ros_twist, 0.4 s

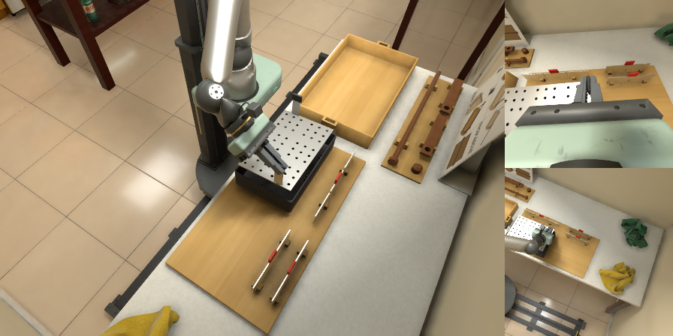R 443 -388 185, 83 -2 -56, 0 -100 4, 6. Base. Camera 642 -803 851, -31 47 -83, 83 55 0

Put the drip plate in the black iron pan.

twist: {linear: {x: 0.002, y: 0.006, z: -0.016}, angular: {x: 0.03, y: 0.00, z: 0.00}}
gripper: {position: 0.000}
cmd_vel: {linear: {x: 0.000, y: 0.000}, angular: {z: 0.000}}
